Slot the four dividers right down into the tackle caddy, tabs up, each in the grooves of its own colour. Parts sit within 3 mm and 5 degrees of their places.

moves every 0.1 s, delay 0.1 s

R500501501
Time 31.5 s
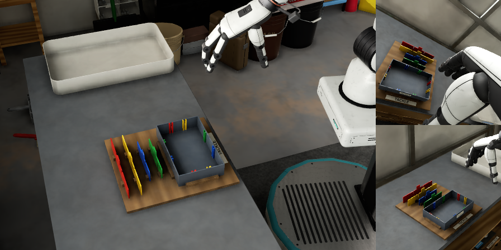C542 R535710548500600500400500491136t521485675i530648677m506649678r482650673l460647646e666631585

Ri499500500m500497500
Ri497500500m500473498r500485502l500497502
Ri494500500m501437479r501441491l502469509
Ri493500499m502423446r502416458l509424494
Rm503444439r503428424l511413455
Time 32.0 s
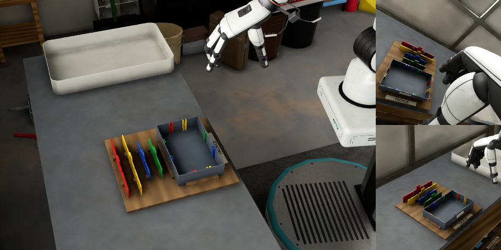C542 R535710549500600500400500491119t521485675i525648677m506601667r483609671l461627653e666631585

Rm502476456r501467433l506445432
Rm501495483r501494464l502484451
Rm500498491r501500491l501501481
Rm500500493r501500497l501502495
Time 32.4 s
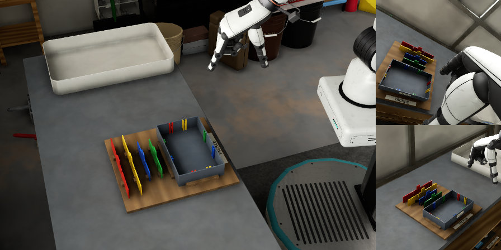C542 R535710548500600500400500491097t521484675i522643678m509562611r485557595l469555590e666631585

Rl500501495 B501504500
Rl500501496 B504516500
B508531500
Rl501500499 B512544500
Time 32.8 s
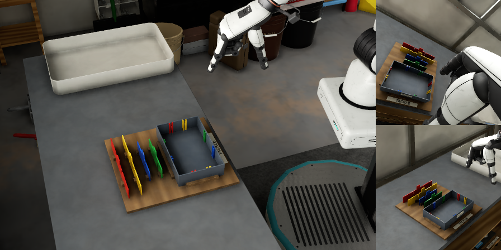C542 R534710545500600499400500491097t521484675i522643678m509562606r486557594l469556586e665631582

B514551500
R500501499 B515554499
B514551499
B512544500
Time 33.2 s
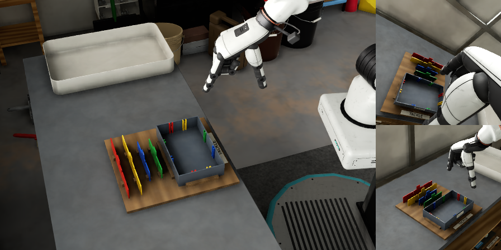C542 R530710521500600500400500491097t521484675i522643678m509562606r486557593l470556585e661631561

B509533500
B505519500
hold
hold
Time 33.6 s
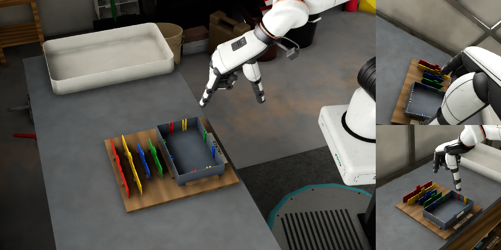C542 R527710508500600501400500491097t521484675i522643678m509562606r486557593l470556585e658631545

hold
hold
hold
hold
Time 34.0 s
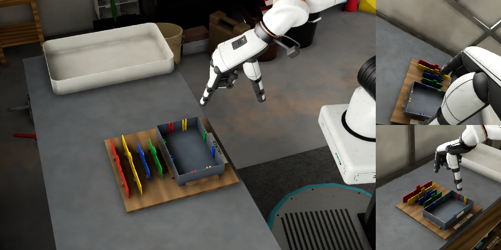C542 R527710509500600500400500491097t521484675i522643678m509562606r486557593l470556585e658631545

hold
R489507502499500500500t500502501i499500500
R475514503498499500500t500507501i499494500
R460521504497499501500t500511501i500490500
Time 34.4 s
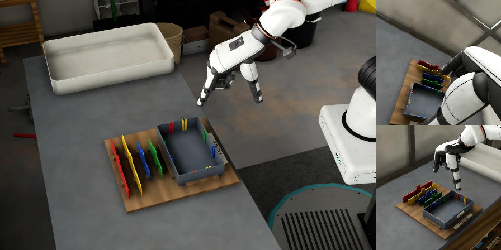C542 R522713509500600499400500490094t521486676i521641678m509562606r486557593l470556585e653630543

R450526506496499502500t500514501i500489500
R445530507495499502500i500490500
R443530507495499502500i500489500
R443531507495499502500t500503498i500490500
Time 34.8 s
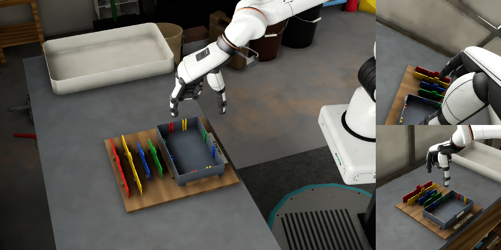C542 R502723512500600493401499489073t522501678i521628678m509562605r486557593l470556585e636630540

R443532507495499503500t500508499i500490499
R445533507495499504500t500511500i500489500
R446533507495499504500t500512500i500488500
R446535507495499503500t500512500i500488500
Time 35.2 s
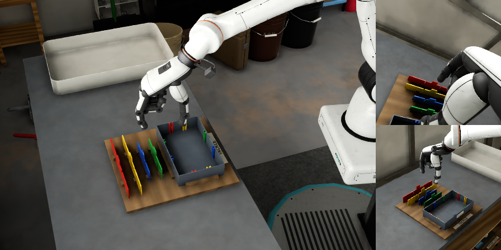C542 R477737515499599487401497487058t522509677i521614678m509562605r486557593l470556585e609637538

R446536507495499503500t500511500i500488500
R449537506495500503500t500511500i500488500
R453536505496500504500t500510500i500488500
R463530504497500503500t500510500i500488500
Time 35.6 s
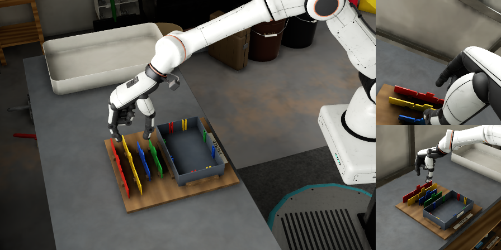C542 R454753518498598481401495485036t522523677i522600678m509562605r486557593l470556585e585651540

R475520503497500503500t500511500i501487500
R488509501t500511500i500494500
Rt499511500i500494500
Rt500511500
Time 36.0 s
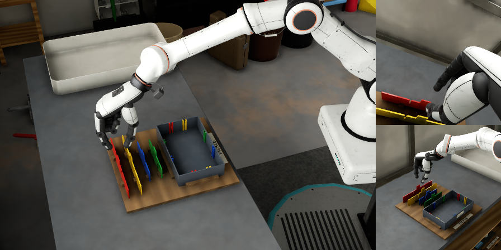C542 R444761519497597478401493485017t522536677i522587678m509562605r486557593l470556585e574662542

R501500500t500507500i500498500
Rt500507498i501491497m500500499r500500499l500500498
Rt500501500i500499500m500500501r500500501l500500499
Rt500501500i500498500m500500501
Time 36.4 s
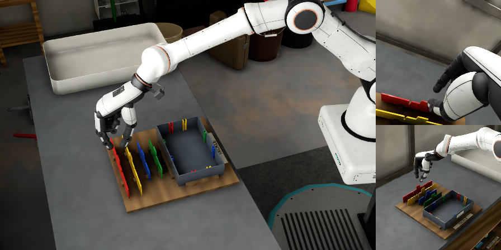C542 R444761519496597478401492485004t522546676i523581677m509562605r486557593l470556584e575662541

R502501501t501508498i501494498m500500497r500501498l501500498
Rt500501500i500502500m500500499r500501500l501500501
Rt499501501
Rt499498502i499507502m500500502r500500501
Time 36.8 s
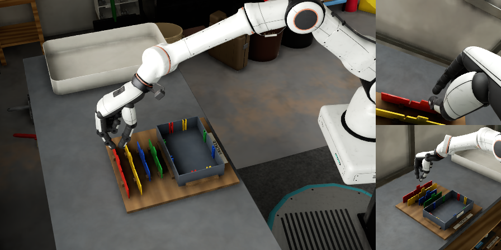C542 R445761519495597478401492485000t522550675i523580677m509562604r486557593l470556584e575662542

hold
R501504499
R501512497
R502519496
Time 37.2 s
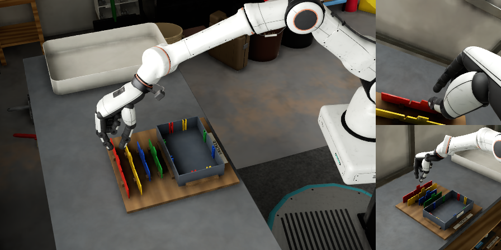C542 R444762519495597478401492485003t521549677i523584678m509562606r486557594l470556585e574662541

R502522496
R501519498500500500500
R501517499
R501512500t500507500i500495500
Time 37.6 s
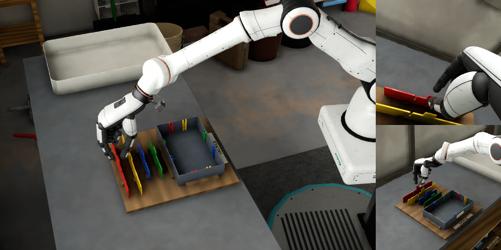C542 R445771517496597478401493485003t521549677i523584678m509562606r486557594l470556585e572665541

R501507501
R501503501t500507500i500495500
Rt500506500i501495500
Ri501495500
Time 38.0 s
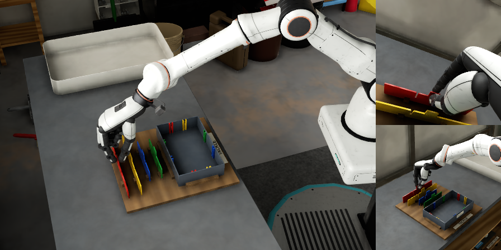C542 R445774517496597478401493485000t521556677i523579678m509562606r486557594l470556585e571667541

Rt500502499
Rt501513495i502488495m500500498r500500498l500500498
R501495500t503524490i504477490m500499495r500500496l500500496
R501485500t504534485i506470485r500500496l501500496
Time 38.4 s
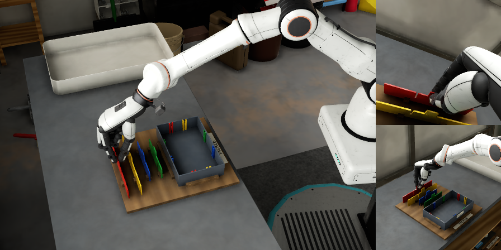C542 R445773517496597478401493485000t521557677i523576678m509562605r486557593l470556584e571666541

R501469501t504532486m500500495r500500496l501501496
R502454501m500500495r500500496l501501496
R513453505i506470486r500500496
R534467512501500500500m500500496r500501496l500501497
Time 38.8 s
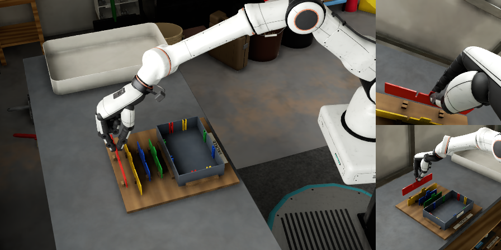C542 R447756518495597478401492486000t521559676i523576678m509562597r486557587l470557578e578658541

R551484518502500500500m500500496r500501496l500501497
R559494519
R561500520502499500500m500500496r499501496l500501497
R562502521502499500500
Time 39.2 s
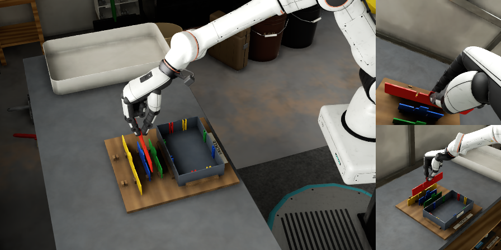C542 R467751524494598480401491486000t521559676i523576678m509562594r486558583l470558575e592646542

R559503519m500501497r499501497l500501498
R551505517501499499500m500501497r500502498
R537511512
R520519507501499498500
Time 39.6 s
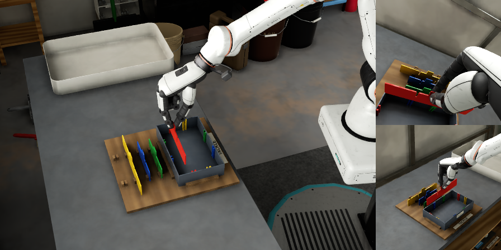C542 R491752532492598482402489486000t521559676i523576678m509563590r486559580l469559573e611636544

R507519502
R502512501
hold
hold
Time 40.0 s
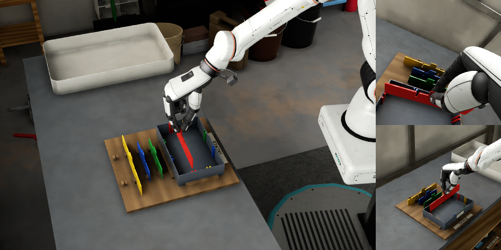C542 R494757533494598483401491485000t521559676i523576678m509563589r486560580l469559572e611636544

R502501500
R503501500500500501500
R505502501499499503500
R505503501
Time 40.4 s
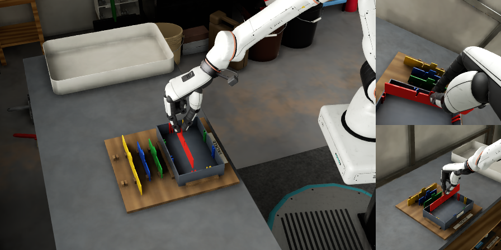C542 R494757533493598483402491485000t521559676i523576678m509563589r486560580l469559572e611636544

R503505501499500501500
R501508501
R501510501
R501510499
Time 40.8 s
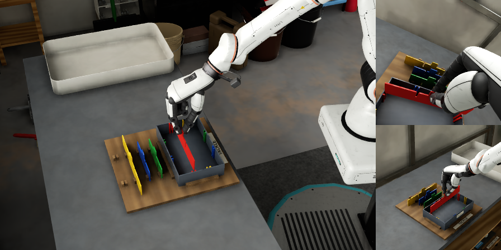C542 R495760533492598482402489484000t521559676i523576678m509563589r486560580l469559572e611636545

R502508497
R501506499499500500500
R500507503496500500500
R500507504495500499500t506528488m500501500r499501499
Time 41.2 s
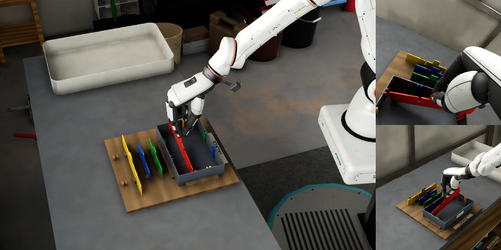C542 R495763533492598480402489485000t519562675i524573677m509563589r486560580l469559572e609637545

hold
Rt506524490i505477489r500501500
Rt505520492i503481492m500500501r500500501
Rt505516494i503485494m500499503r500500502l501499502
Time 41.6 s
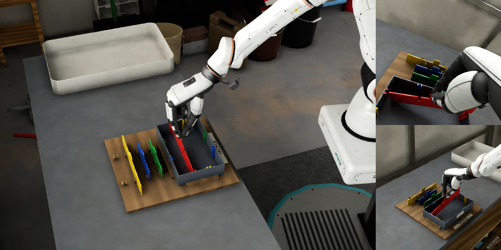C542 R495764533493597477402489485000t518561675i523574677m509564589r486561579l469559572e607638546

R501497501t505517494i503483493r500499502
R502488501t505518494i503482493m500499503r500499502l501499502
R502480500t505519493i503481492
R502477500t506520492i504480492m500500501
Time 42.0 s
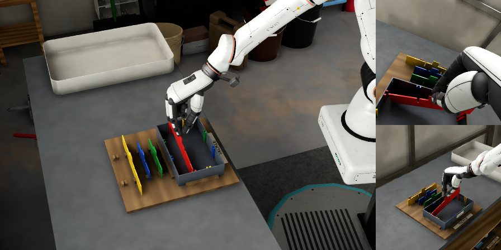C542 R495759533493597477402489485000t518561676i523575678m509563593r486559582l469558575e610636546

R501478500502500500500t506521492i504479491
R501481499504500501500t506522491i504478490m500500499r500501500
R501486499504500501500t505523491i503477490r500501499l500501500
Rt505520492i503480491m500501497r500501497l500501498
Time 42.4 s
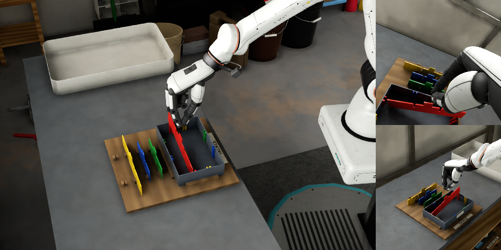C542 R495750533491598481402488485000t519561675i526574678m509563592r486560582l469558575e617634544

Rt504512495i500488495m500501496r499501496l500501497
Rt500503498i494497498m500501496l500501497
Rt502499499i498501500m500501497r499502498l500501498
R501505499503500501500t502498500i500502501m500501500r500501500l500501500
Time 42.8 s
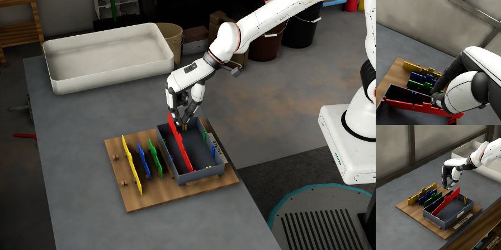C542 R495750533492598481402489485000t519560675i525575677m509564588r485561579l468559572e617634544

R500513496507499502500t502493500i499507501m500497505r500499502l501497503
R499519494510499503500t502488501i499511501m500498509r501495509l501497507
R498521494510499503500t501487501i499511501m500498515r501496513l501497508
R499516497508499503500i498508500
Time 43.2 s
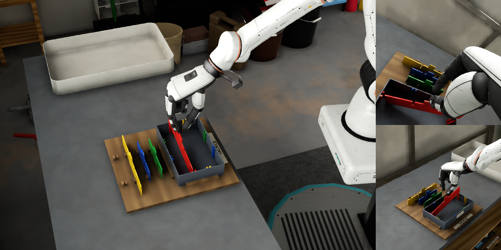C542 R494756532489599492402488482001t521551676i524584679m509562595r486558584l469557576e615634543

R501508499t500497500r500500506
Rm500500503r499500503l501500502
Rl501500502
Rl501500502
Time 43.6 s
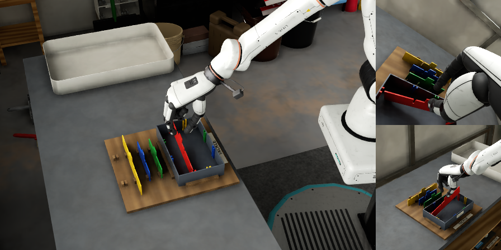C542 R494759532488599498403488481009t521545676i522589679m509561605r486557593l470556581e614635542

R501505502l500500503
R501511504
R500517504t500501500l500499502
R500518504l501499501
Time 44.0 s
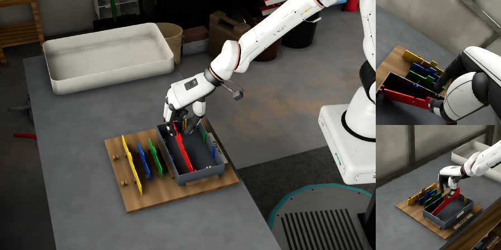C542 R494763533488599497403488481009t521545676i522589679m509561605r486557594l469556584e611636542

R500513503t500502501i500496501
R500507501t500502501
R500503500t500503500i500495500
Rt500505500i501493500
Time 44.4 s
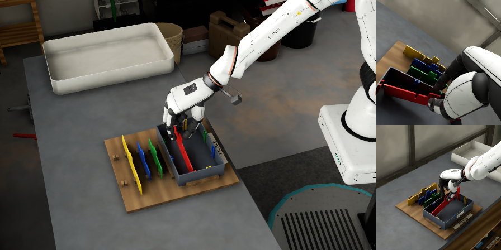C542 R494766534488599497403488481005t521547677i522586680m509561605r486557594l470555585e608637543

Rt500505500i501493500
Ri501493499
Rt500504500i500494499
Rt500505500i500496499
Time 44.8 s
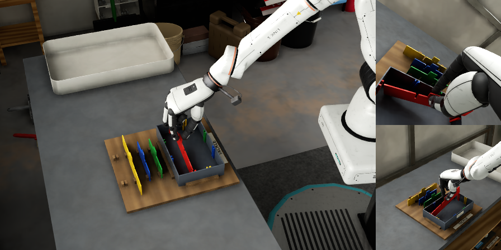C542 R494766534488599497403488481000t521552677i523578679m509561605r486557594l470555585e608637543

Rt500505500i500497500
R502497500t500501499
R503489501498501500500t501511496i502486495m500500498r500501498l500500498
R503485501495501499500t503523491i505474489m500500495r500500496l501500496
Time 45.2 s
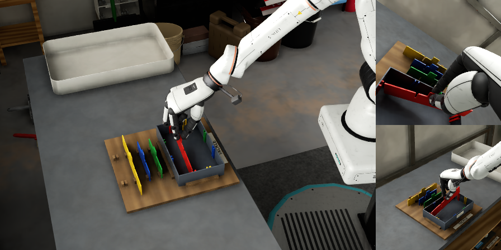C542 R494765534488599497403488481000t521555677i523576679m509561605r486557594l470555585e609637543

R503486501493501497500t504532486i507468484r500500496
R503489502492501496500t504531487i506469485m500500495r500500496l501501496
R504491502492500497500t504531487m500500495r500500496l501501496
R503494501494500498500r500501496
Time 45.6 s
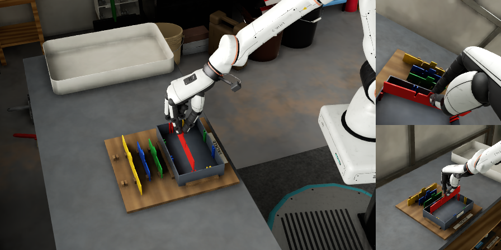C542 R495759533491599487402489484000t521556676i524574678m509562599r486557589l470556580e612635544

Rm500500496r500501496l500501497
Rm500500496r500501496l500501497
hold
Rm500501496r500501496l500501497
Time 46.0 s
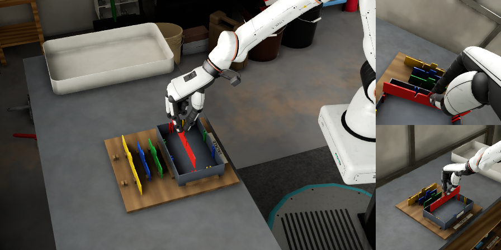C542 R495757533492598483402490484000t521556676i524574678m509562593r486557584l470557575e612635544

R501501500501500500500
R500501500504500501500
R499501500504500502500m500502498r499502498l500501499
R500503499
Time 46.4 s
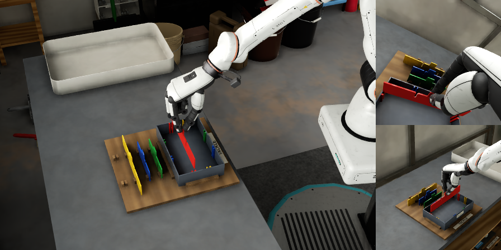C542 R495757533491599487402489484000t521556676i524574678m509563590r486559581l469558573e613635544

R501504500
Rr500502499
hold
hold
R501503501501500501500
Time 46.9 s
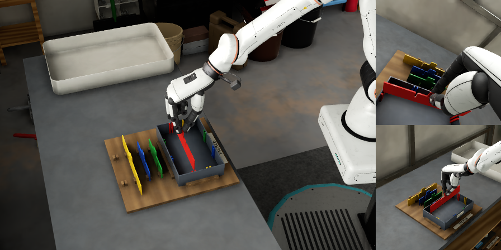C542 R495758533491599487402489484000t521556676i524574678m509565589r486561579l469559573e612635544

R501506500
R501507500
R501507500
R501506499
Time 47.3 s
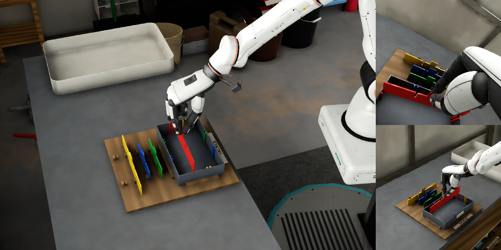C542 R495760533491599488402489484000t521556676i524574678m509565589r486561579l469559573e612636544

R501504498
R502502499
hold
R501501500
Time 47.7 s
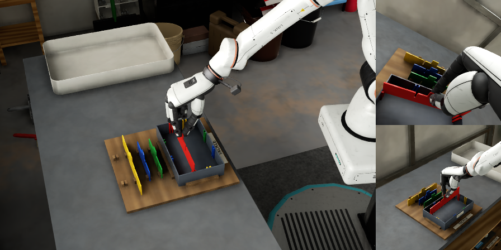C542 R495762533491599488402489484000t521556676i524574678m509565589r486561579l469559573e611636544

hold
hold
hold
R501503502498500500500
R501505503496500499500
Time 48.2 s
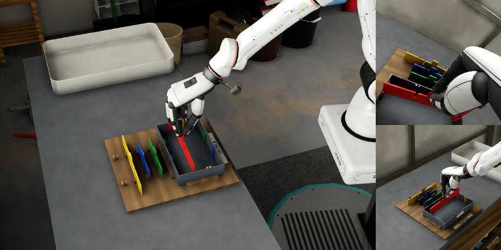C542 R495762533491599487402489484000t521556676i524574678m509565589r486561579l469559573e610636544

R501506503496500499500
R500505502497500499500
hold
hold
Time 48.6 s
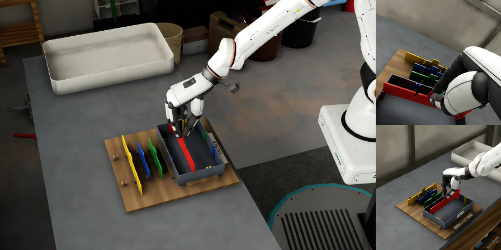C542 R495764533492598483402490485000t521556676i524574678m509565589r486561579l469559573e608637545

hold
R501507502499500500500
R500514502498500499500
R500517502
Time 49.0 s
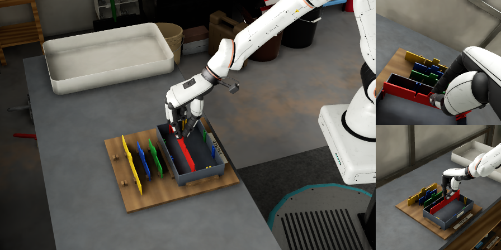C542 R495767534493598481402490485000t521556676i524574678m509565589r486561579l469559573e606638546

R500515501
R501513500
R501512500
R501508500
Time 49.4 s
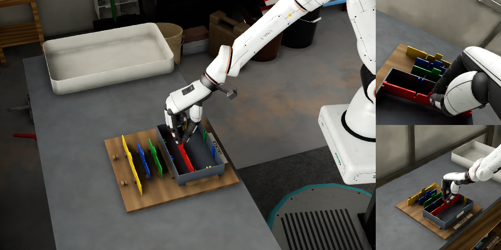C542 R494772534494598481402491485000t521556676i524574678m509565589r486561579l469559573e602640546

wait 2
Rt504523491i504476490
Rt501508497i501492497
Rt500499500i499500500
Rt499499500i499501500
Rt500498500i500502500
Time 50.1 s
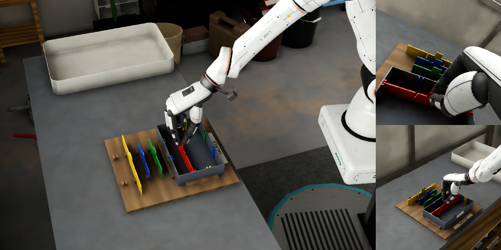C542 R494773534493598481402490485000t522555676i524575678m509565589r486561579l469559573e602640546

Rt500498500i500502500
Rt500495500i499508500m500499502r500499502l500499502
Rt500493500i498509499m500501505l500500504
Rt500495500i499507499m500499507r500497508l500499505
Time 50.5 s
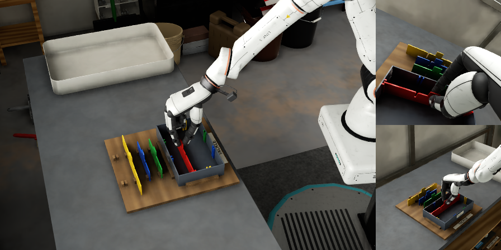C542 R494773534493598481402491485000t521552676i524578678m509564589r486561580l469559573e601640546

Rt500499500i499503500m499498511r500498505l502496505
R501498500r500496506l501497506
R501489500m499501505r500497505l500500504
R500479500m500500503r500498504l500501504
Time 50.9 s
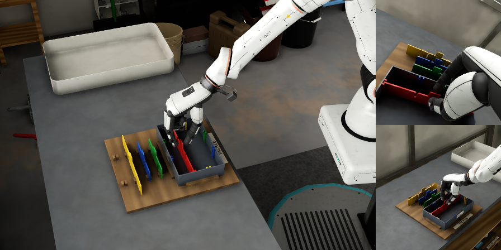C542 R494773534493598481402490485004t521548676i522585678m509562601r486557587l470555579e602640546

R490473496m500500503r500500503
R478474491499500499500r500501502
R462485486m500499502r500501502l501499501
R451496482498500499500r500501502l501499501
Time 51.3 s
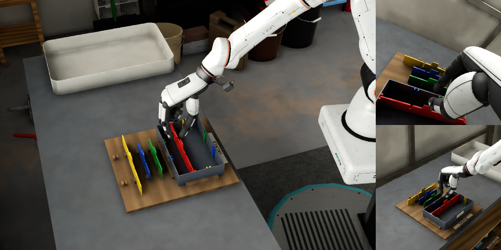C542 R489762532493598480402490485004t521549676i522585678m509562604r486556592l469556583e605639545

R450503481498500499500m500500501
R457507485
R473512490499501501500
R488516495
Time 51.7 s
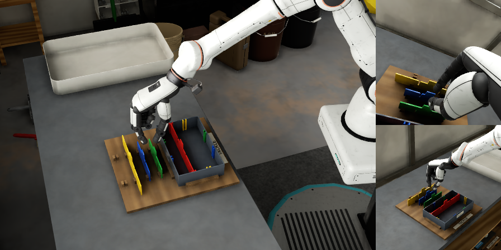C542 R468762525496598479402493484003t521549676i522585678m509562606r486556593l470555584e590648544

R497512498
hold
hold
R501500501499500501500
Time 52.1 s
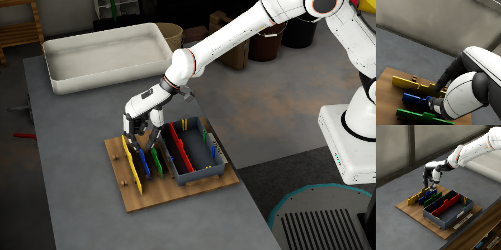C542 R465767523495597478401492485003t521549676i522585678m509562606r486556593l470555584e586651543

R501501501
hold
R501502500
R500507500
